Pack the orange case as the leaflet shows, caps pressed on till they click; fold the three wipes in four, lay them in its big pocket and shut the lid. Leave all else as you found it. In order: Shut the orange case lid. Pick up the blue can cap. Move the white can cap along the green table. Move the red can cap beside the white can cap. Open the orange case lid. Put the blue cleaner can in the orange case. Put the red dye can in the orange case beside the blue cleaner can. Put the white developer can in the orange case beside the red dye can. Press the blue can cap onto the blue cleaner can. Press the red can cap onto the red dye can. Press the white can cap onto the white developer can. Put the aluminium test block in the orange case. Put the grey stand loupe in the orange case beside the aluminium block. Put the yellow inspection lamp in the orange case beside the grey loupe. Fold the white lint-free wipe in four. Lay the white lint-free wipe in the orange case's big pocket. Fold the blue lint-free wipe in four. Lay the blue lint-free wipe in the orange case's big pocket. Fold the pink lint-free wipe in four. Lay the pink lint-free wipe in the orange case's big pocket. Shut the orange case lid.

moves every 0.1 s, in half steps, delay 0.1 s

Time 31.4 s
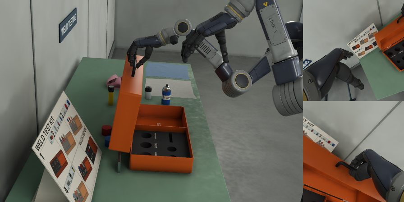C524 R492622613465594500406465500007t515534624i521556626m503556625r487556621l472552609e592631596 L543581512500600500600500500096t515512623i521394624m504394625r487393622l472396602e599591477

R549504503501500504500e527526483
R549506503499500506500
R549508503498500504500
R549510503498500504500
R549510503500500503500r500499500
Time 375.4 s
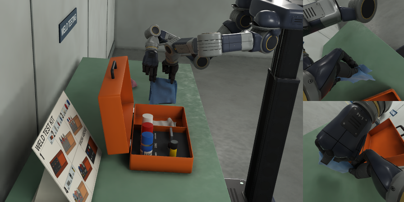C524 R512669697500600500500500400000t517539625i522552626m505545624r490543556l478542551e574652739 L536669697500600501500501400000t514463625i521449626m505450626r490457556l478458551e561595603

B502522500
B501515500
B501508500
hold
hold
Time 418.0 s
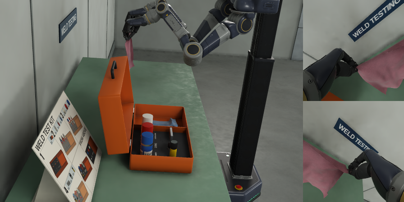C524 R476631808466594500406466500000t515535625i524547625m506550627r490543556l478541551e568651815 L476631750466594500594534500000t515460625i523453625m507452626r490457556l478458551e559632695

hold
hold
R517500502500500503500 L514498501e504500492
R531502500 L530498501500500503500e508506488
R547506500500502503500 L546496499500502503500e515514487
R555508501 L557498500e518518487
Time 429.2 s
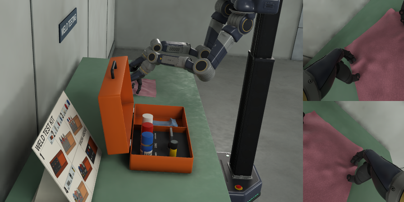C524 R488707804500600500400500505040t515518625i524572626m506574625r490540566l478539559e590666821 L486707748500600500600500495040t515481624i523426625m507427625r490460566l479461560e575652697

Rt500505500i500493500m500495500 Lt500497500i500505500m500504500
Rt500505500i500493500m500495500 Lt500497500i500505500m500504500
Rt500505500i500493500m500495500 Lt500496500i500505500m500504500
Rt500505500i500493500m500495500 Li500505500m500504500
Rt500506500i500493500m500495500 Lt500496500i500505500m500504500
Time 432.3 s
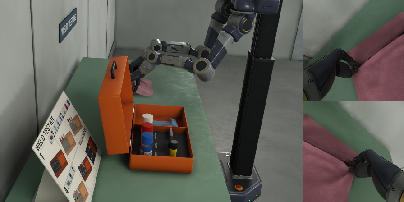C524 R488707804500600499400500505000t515542624i526551626m503550624r490541557l478541551e590666821 L487707748500600500600500495000t515463625i523451625m508451625r490459558l479460553e574651697

R503476503r499502499e495496491 L503474497r499499499l500499499
R503470503 L503470497
R503468500 L503468500
R501468502i492488495 L501468502r500499499
R501470502 L501470502
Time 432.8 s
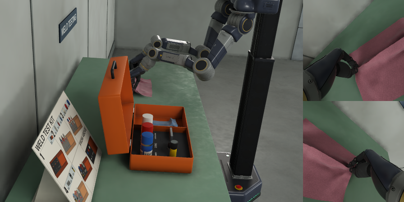C524 R488701804500600500400500505000t516543624i528550626m502549624r490543556l478542551e589666820 L487700748500600500600500495000t515463625i523451625m508451625r490458557l478458551e574650696

R501470502i493487494 L503470500r500499499
R501470502i496484493 L502470499
R503472503 L502472499
R503474503 L503476500e491488492
R501478502 L502478499
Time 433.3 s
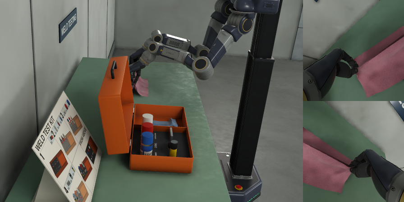C524 R488692804500600500400500505000t514543624i523553626m502549624r490543556l478542551e587665819 L487692748500600500600500495000t515463625i523451625m508451625r490457556l478458551e572648694

R501484502 L502482499
R501490502 L502490499
L503496500
hold
hold
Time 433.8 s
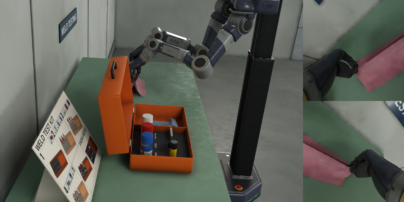C524 R488689804500600500400500505000t514543624i523553626m502549624r490543556l478542551e586664819 L487689748500600500600500495000t515463625i523451625m508451625r490457556l478458551e572647694

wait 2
R504488502 L503488500
R504476502 L503478500
R501466502 L502466499
R501462502501498502500 L502460499
R503458503 L502456499500498500500
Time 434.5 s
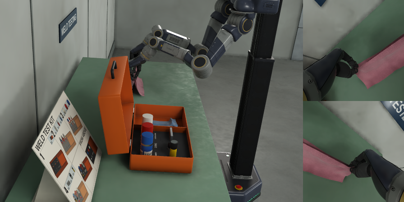C524 R488685804500600499400500505000t514543624i523553626m502549624r490543556l478542551e585664818 L487685748500600500600500495000t515463625i523451625m508451625r490457556l478458551e571646693

R503456503 L503456500
R503456503 L503456500
R503458503 L503458500e485478494
R503460503500498500500 L502462499
R504468502 L502466499500498500500
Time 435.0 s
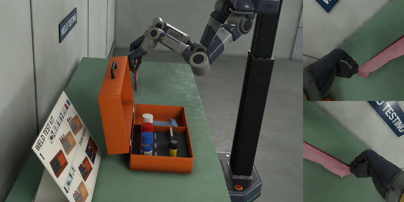C524 R488674805500600500400500504000t514543624i523553626m502549624r490543556l478542551e581661817 L487674748500600500600500496000t515463625i523451625m508451625r490457556l478458551e567642692

R501476502 L503474500
R501482502 L501482502
R503490503 L503490500
hold
hold
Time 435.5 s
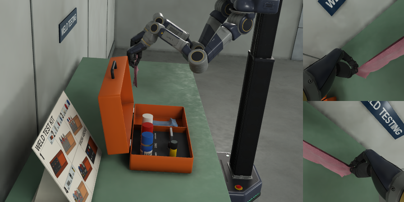C524 R488668805500600500400500503000t514543624i523553626m502549624r490543556l478542551e579659816 L487668748500600500600500497000t515463625i523451625m508451625r490457556l478458551e566639692

hold
hold
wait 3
R507508502 L508506501
R514516501500498500500 L516516500498498501500
R524522501 L527522498500498503500
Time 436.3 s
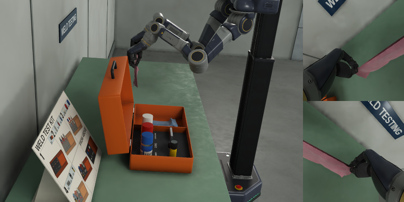C524 R489668805500600500400500503000t514543624i523553626m502549624r490543556l478542551e579660816 L487668748500600500600500497000t515463625i523451625m508451625r490457556l478458551e566640692

R530526501500498503500 L536526499500498503500
R535524502 L541524500500498503500
R538522502501498504500 L543522501500498503500e532524492
R541522502501498504500 L543520501499498506500e534522490
R543522501499498506500 L543520498499498506500
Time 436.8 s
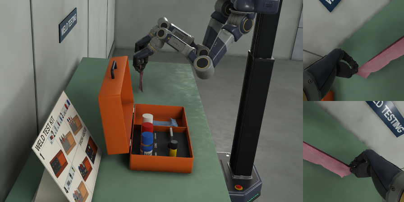C524 R496674805498600500400498501000t514543624i523553626m502549624r490543556l478542551e588665819 L496675748498600500600502499000t515463625i523451625m508451625r490457556l478458551e574647690

R540524501499498506500 L543522498499498506500
R541526502501500507500 L541524500499500506500
R541528502499500508500 L540526501499500508500
R538530502500500510500 L538528499499500508500
R538532502500500510500 L538530499500500510500
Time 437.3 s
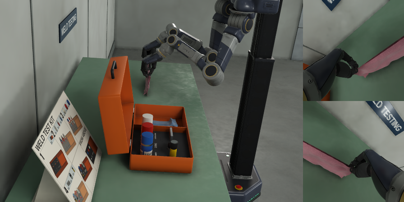C524 R507681805491600500400491500000t514543624i523553626m502549624r490543556l478542551e603670824 L507681748491600500600509500000t515463625i523451625m508451625r490457556l478458551e587655690

R540532501500500510500 L537530498500500510500e561524501
R538532502500500510500 L536530499500500510500e560518500
R537532501500500510500 L536532499498500510500e558514501
R538532502500500510500 L537532501498500510500e556510498
R538532502499500511500 L538530499500500510500
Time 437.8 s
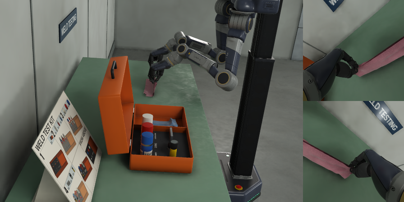C524 R517690805481598500402481500000t514543624i523553626m502549624r490543556l478542551e623671833 L517691748481598500598519500000t515463625i523451625m508451625r490457556l478458551e607662690

R538532502500500510500 L538530499500500510500
R538532499499500508500 L537530498499500508500
R540532501499500508500 L537530498499500506500
R538530502501500507500 L538530499499500506500
R535526502499500506500 L536526499499500506500
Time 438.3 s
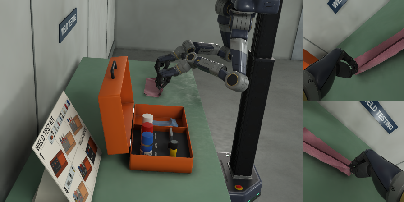C524 R526698805473596500404473500000t514543624i523552626m502549624r490543556l478542551e634669840 L526698748473596500596527501000t515463625i523451625m508451625r490457556l478458551e615660686

R531524500499500506500 L530522499499500506500
R524518501 L523516499
R517512502 L517512499e496490485
hold
R504502502 L503502500500502500500
